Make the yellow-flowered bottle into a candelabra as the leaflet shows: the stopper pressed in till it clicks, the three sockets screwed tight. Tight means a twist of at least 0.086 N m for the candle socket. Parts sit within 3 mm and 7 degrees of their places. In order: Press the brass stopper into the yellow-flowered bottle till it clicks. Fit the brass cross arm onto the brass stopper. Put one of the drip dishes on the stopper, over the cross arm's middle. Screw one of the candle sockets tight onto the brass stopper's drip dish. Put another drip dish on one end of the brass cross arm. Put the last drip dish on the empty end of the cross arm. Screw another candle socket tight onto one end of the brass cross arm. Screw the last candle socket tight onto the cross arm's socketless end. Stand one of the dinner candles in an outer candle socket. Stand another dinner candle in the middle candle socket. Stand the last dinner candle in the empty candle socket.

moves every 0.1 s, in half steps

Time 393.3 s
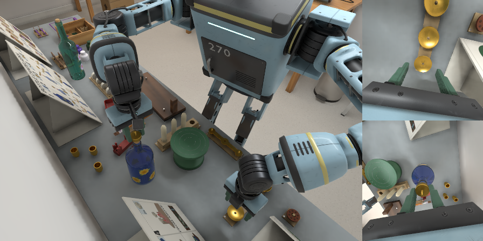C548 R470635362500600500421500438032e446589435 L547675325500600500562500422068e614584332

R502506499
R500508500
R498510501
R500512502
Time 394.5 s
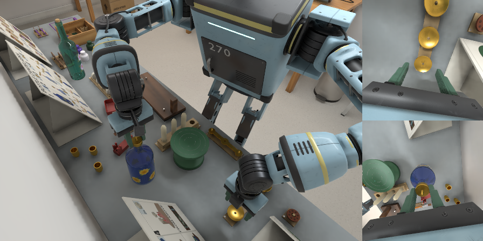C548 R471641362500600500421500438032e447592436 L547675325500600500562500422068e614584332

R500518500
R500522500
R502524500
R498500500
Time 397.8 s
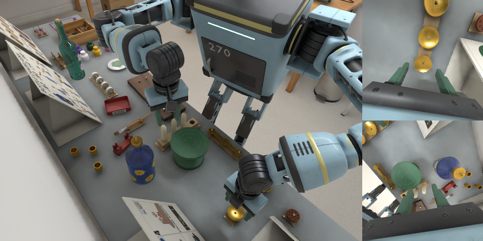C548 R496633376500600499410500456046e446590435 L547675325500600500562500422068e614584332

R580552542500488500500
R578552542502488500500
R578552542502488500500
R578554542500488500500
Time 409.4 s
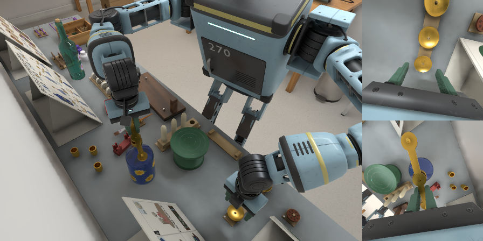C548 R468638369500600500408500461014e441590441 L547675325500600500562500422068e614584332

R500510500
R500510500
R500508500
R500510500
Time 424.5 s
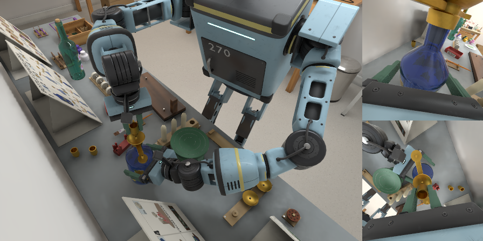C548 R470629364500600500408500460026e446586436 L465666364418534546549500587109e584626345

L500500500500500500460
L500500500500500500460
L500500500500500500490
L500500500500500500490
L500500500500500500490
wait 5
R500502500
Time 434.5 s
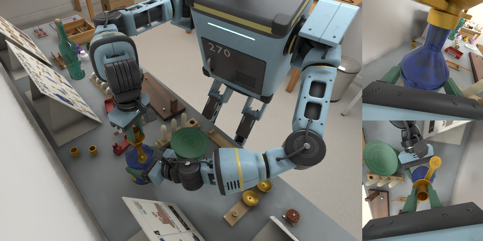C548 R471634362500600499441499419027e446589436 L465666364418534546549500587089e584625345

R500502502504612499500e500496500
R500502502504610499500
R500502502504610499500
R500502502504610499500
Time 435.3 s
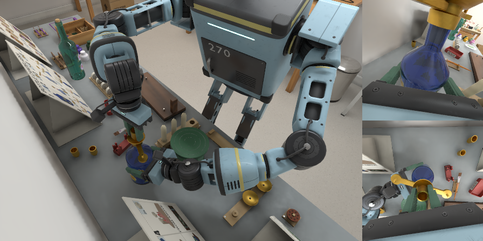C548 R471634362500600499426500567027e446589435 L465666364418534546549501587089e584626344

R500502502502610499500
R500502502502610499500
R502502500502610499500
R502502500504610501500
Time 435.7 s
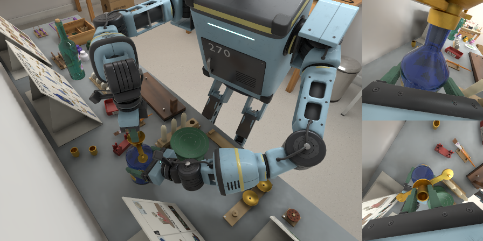C548 R471634362500600499499501600027e446590435 L465666364418534546549501587089e584626344

R502502500504610501500
R500502502502610499500
R500502502502610499500
R500502502504586501500
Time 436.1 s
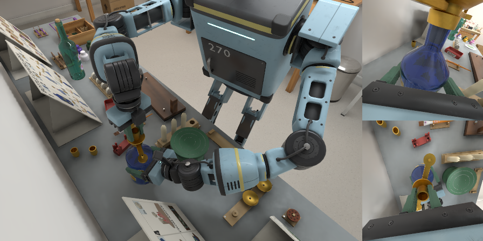C548 R471634362500600499572501570027e446591435 L465666364418534546549500587089e584626345

R501502502504542501500
R500502502502512499500
hold
hold
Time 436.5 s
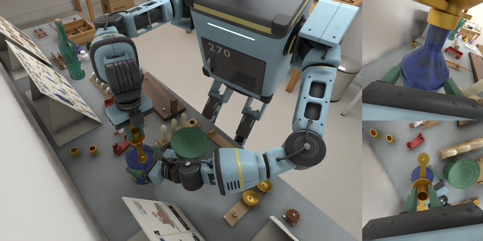C548 R471634362500600499579501561027e447591435 L465666364418534546549500587088e584626344

R502502500502498499510
hold
hold
hold
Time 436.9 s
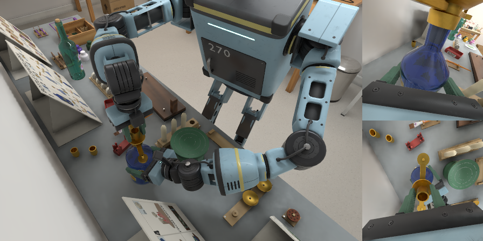C548 R471634362500600500579500562037e447591435 L465666364418534546549500587088e584626344

R500500500498474500500
R500500500498430500500
R498500500498400500500
R500498500498392500500
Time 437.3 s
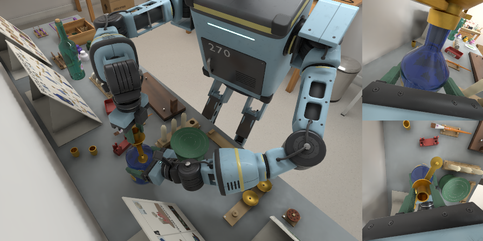C548 R471634362500600500535500594037e447591435 L465666364418534546549500587088e584626344

R500500500498390500500
R500500500498390500500
R500500500498390500500
R500500500498388500500
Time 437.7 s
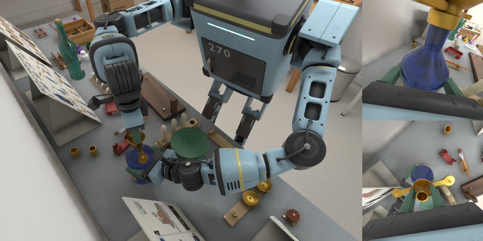C548 R471634362500600500454500589037e447590435 L465666364418534546549500587088e584626344

R500500500498390500500
R500498500498390500500
R500498500498390500500
R500500500498390500500
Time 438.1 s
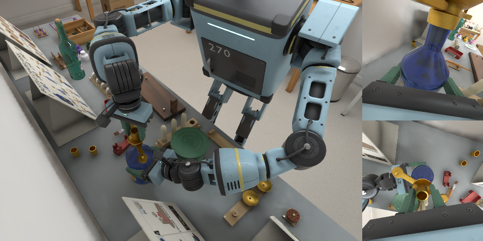C548 R471634362500600500404500526037e447590435 L465666364418534546549500587088e584626344

R500502500498390500500
R500500500498388500500
R500500500498388500500
R500500500498390500500
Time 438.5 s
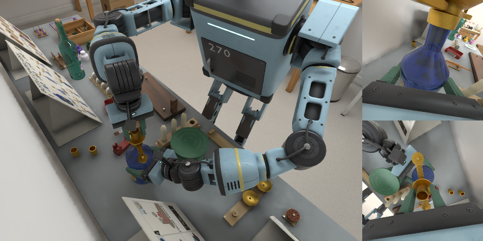C548 R471634362500600500416500446037e447589435 L465666364418534546549500587088e584626344

R500500500498390500500
R500500500498390500500
R500500500498390500500
R500500500498390500500
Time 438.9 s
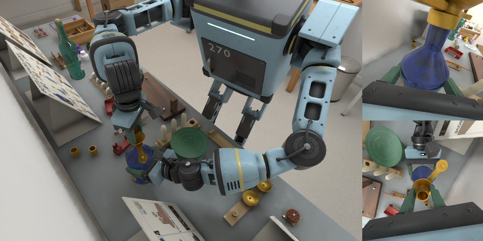C548 R471634362500600500483500401037e446589435 L465666364418534546549500587088e584626344

R500500500498390500500
R500500500498390500500
R500500500500388500500
R500500500500388500500
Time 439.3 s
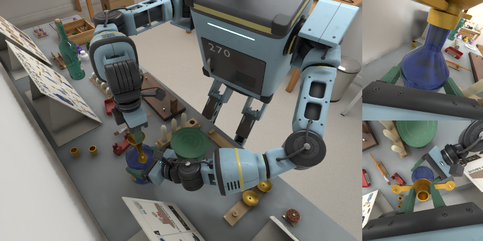C548 R471634362500600500562500422037e446589435 L465666364418534546549500587088e584626344

R500500500498390500500
R500500500498390500500
R500500500498414500500
R500500500500458500500
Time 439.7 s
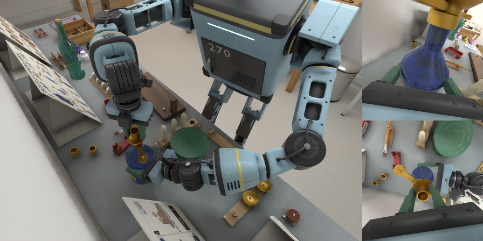C548 R471634362500600500598500479037e446588435 L465666364418534546549500587088e584626344

hold
hold
R500500500500502500481
hold
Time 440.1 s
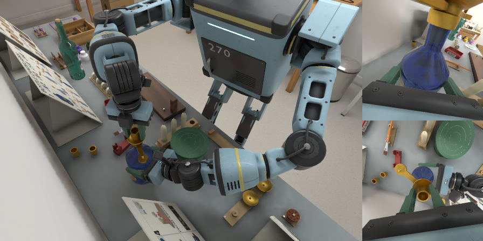C548 R471634362500600500598500480028e446588435 L465666364418534546549500587089e584626344

hold
hold
R500500500500508500500
R500500500500546500500
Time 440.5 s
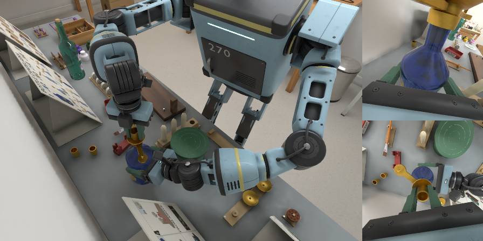C548 R471634362500600500596500473027e446588435 L465666364418534546549500587088e584626345

R500500500500586500500
R500500500502606500500
R500500502502610499500
R500500502502610500500
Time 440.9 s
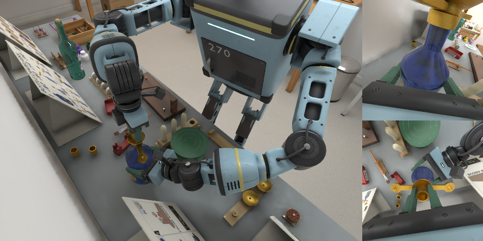C548 R471634362500600500549500413027e446589435 L465666364418534546549501587088e584626344

R500500502502610500500
R500500500502612500500
R500500502502612500500
R500500502502610500500e500494500
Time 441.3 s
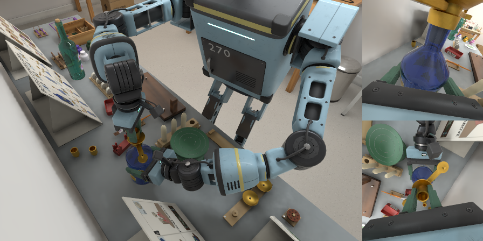C548 R471634362500600499468499405027e446589435 L465666364418534546549501587088e584626344

R500500502504610499500
R500500502504610499500
R500500502504610501500
R500500502504610499500
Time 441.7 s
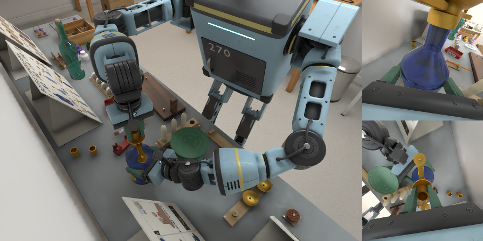C548 R471634362500600499409499459027e446589435 L465666364418534546549501587088e584625345

R500500502502612499500
R501500502502612499500
R501500502502610499500
R500500500502610499500
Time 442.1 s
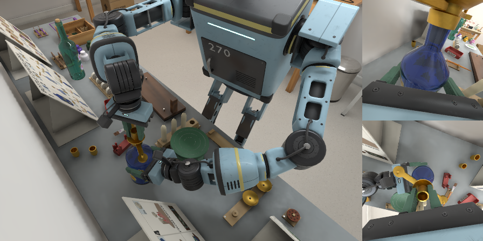C548 R471634362500600499408500540027e446590435 L465666364418534546549501587088e584625345

R500500500502610499500
R500500500502610500500
R500500502502610500500
R500500502502612500500
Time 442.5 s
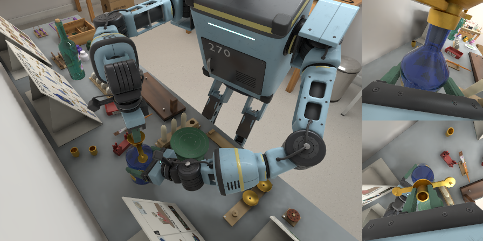C548 R471634362500600499468501595027e447590435 L465666364418534546549501587088e584626345

R500500502502612499500
R500502502504610499500
R500502502504610501500
R500502502504610501500
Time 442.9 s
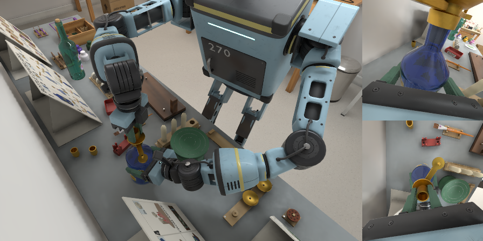C548 R471634362500600499549501587027e447591435 L465666364418534546549500587088e584626345

R500502502504602499500
R500502502502564499500
R500502502502524499500
hold
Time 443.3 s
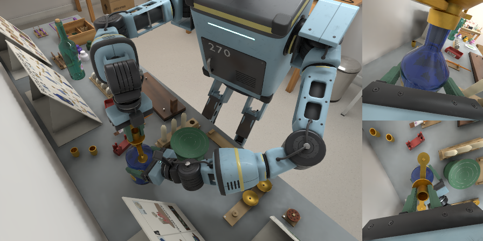C548 R471634362500600499579501562027e447592435 L465666364418534546549500587088e584626345

hold
R500502502502500500510
hold
R502500500
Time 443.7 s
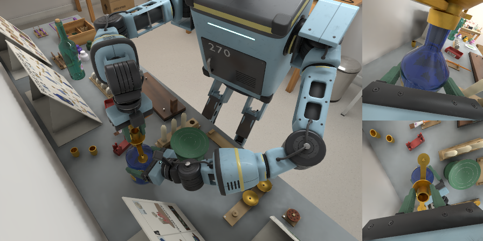C548 R470635362499600500579501561037e447592435 L465666364418534546549501587088e584626345

R502498499500498498500
R500498498500492498500
R500500500500454500500
R500500500498412500500
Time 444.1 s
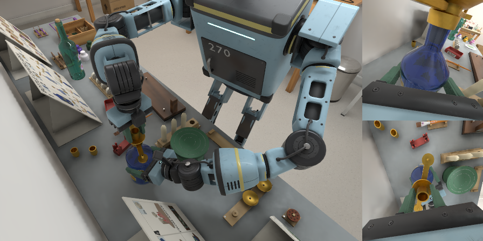C548 R471634362500600500562500579037e447592435 L465666364418534546549501587088e584626345

R500500500498394500500
R500500500498392500500
R500500500498390500500
R500500500498390500500
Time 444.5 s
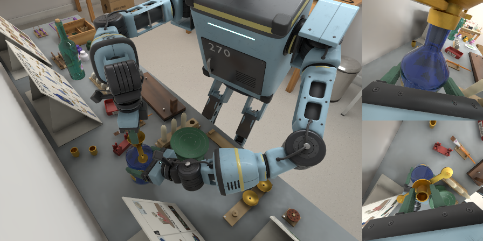C548 R471634362500600500485500599037e447591435 L465666364418534546549501587088e584626345

R500500500498390500500
R500500500498390500500
R500500500498390500500
R500498500498392500500
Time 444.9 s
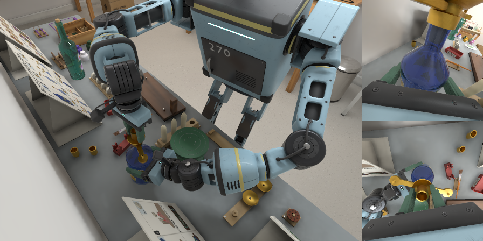C548 R471635362500600500417500555037e447590435 L465666364418534546549501587088e584626345

R500498500498392500500
R500500500498390500500
R500500500498390500500
R500500500498390500500
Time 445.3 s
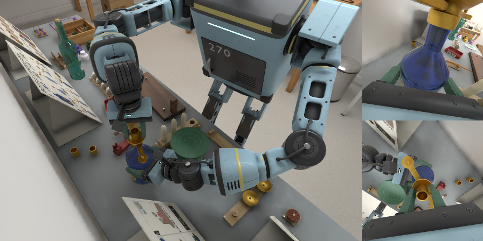C548 R471634362500600500403500477037e447590435 L465666364418534546549501587088e584626345

R500500500498390500500
R500500500498390500500
R500500500498390500500
R500502500498390500500
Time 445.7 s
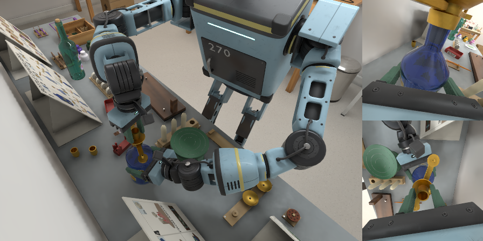C548 R471634362500600500452500412037e446589435 L465666364418534546549501587088e584626345

R500500500498390500500
R500500500500392500500
R500500500500392500500
R500500500498390500500
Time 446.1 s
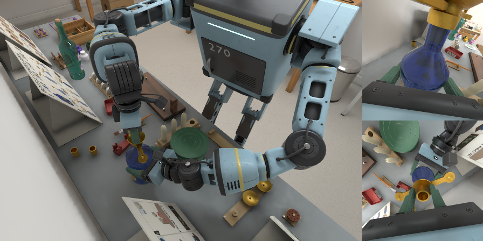C548 R471634362500600500531500405037e447589435 L465666364418534546549501587088e584626345

R500500500498390500500
R500500500498390500500
R500500500498390500500
R500500500498390500500
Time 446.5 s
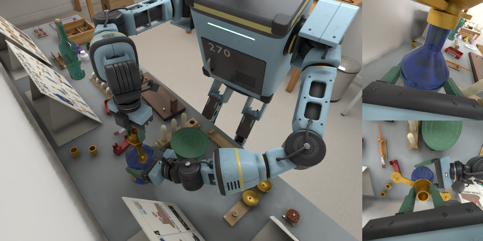C548 R471634362500600500591500459037e446589435 L465666364418534546549501587088e584626345

R500500500498390500500
R500500500498398500500
R500500500500436500500
hold
